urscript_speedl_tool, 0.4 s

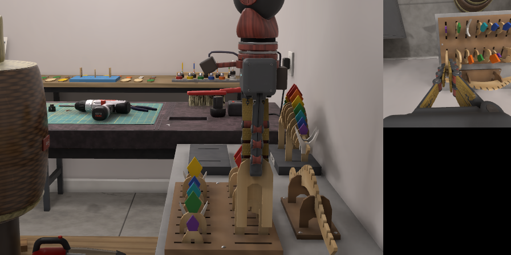R 108 242 919, 0 100 0, 2 0 100, 5. Camera 382, 0 19 98, 100 0 0

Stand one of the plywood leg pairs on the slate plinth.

speedl(in_tool([0.005, 0.035, -0.221, 0.00, 0.00, 0.00]), a=5)
rq_move(255)
